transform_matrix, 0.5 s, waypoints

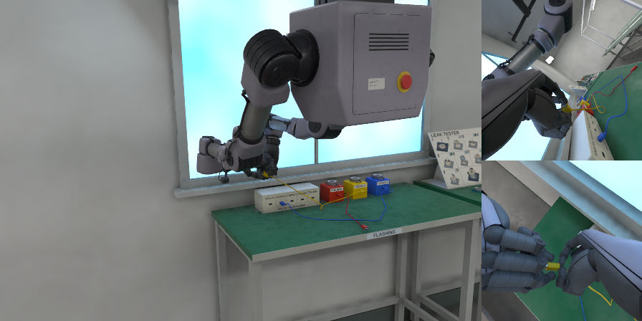R 544 -92 159, -78 29 -56, 62 18 -76, 0, tips 15 39 108, 21 52 110, 5 45 66, -12 42 59, -28 39 53. L 545 -71 181, 9 -76 -64, 37 62 -69, 8, tips 15 -30 124, 22 -62 126, 5 -43 74, -11 -40 66, -27 -38 60. Base. Camera -751 758 555, 85 -48 -21, -50 -87 -4
right matrix: 0.120 0.620 -0.776 0.544 0.941 0.180 0.288 -0.092 0.318 -0.764 -0.561 0.159; gripper: 0.000; thumb: 0.015 0.039 0.108; index: 0.021 0.052 0.110; middle: 0.005 0.045 0.066; ring: -0.012 0.042 0.059; little: -0.028 0.039 0.053
left matrix: -0.927 0.365 0.087 0.545 0.174 0.624 -0.762 -0.071 -0.332 -0.691 -0.642 0.181; gripper: 0.008; thumb: 0.015 -0.030 0.124; index: 0.022 -0.062 0.126; middle: 0.005 -0.043 0.074; ring: -0.011 -0.040 0.066; little: -0.027 -0.038 0.060
base: 0.000 0.000 0.000

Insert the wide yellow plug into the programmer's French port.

right thumb: 0.016 0.043 0.106; index: 0.021 0.048 0.108; little: -0.027 0.040 0.053
left matrix: -0.927 0.365 0.085 0.545 0.175 0.622 -0.763 -0.071 -0.331 -0.692 -0.641 0.181; gripper: 0.000; thumb: 0.015 -0.036 0.124; index: 0.021 -0.053 0.126; middle: 0.005 -0.043 0.073; little: -0.027 -0.037 0.059
